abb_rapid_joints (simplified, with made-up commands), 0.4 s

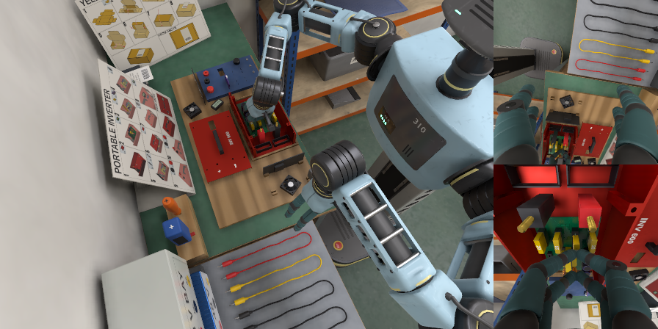R joints 76 66 -82 127 -110 108 -122, 382 -307 86, 1 -38 -93, 100 3 0, 0, tips 19 -6 130, 19 8 131, -19 7 131, -19 -5 131. L joints 102 38 -79 115 -73 102 91, 378 94 232, 0 0 -100, 98 18 0, 112, tips 19 66 131, 19 -66 131, -19 -66 131, -19 66 131. Torso joints 680. Base. Camera 563 249 896, -9 -43 -90, -94 33 -6
T_ROB_R: MoveAbsJ [75.7,65.9,-82.1,127.2,-109.7,108.4,-122.4], v10, fine, tool0;
T_ROB_R: g_MoveTo 0.0;
T_ROB_R: Set_thumb [18.8,-5.8,130.2];
T_ROB_R: Set_index [18.6,8.1,130.8];
T_ROB_R: Set_middle [-18.6,6.6,130.5];
T_ROB_R: Set_ring [-18.6,-5.5,130.9];
T_ROB_L: MoveAbsJ [101.9,37.6,-79.1,115.1,-73.4,102.1,90.7], v10, fine, tool0;
T_ROB_L: g_MoveTo 111.7;
T_ROB_L: Set_thumb [18.6,66.1,131.0];
T_ROB_L: Set_index [18.6,-66.1,131.0];
T_ROB_L: Set_middle [-18.6,-66.1,131.0];
T_ROB_L: Set_ring [-18.6,66.1,131.0];
Set_torso [680.2];
Set_base [0.0,0.0,0.0];

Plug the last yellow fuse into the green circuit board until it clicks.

T_ROB_R: MoveAbsJ [74.7,65.7,-82.9,126.8,-111.0,107.3,-122.3], v20, fine, tool0;
T_ROB_R: Set_thumb [18.8,0.7,128.0];
T_ROB_R: Set_index [18.6,-3.0,126.3];
T_ROB_R: Set_middle [-18.6,-2.3,126.4];
T_ROB_R: Set_ring [-18.6,3.7,125.7];
T_ROB_L: MoveAbsJ [101.9,37.5,-79.1,115.0,-73.4,102.2,90.6], v10, fine, tool0;
Set_base [0.1,0.0,0.0];
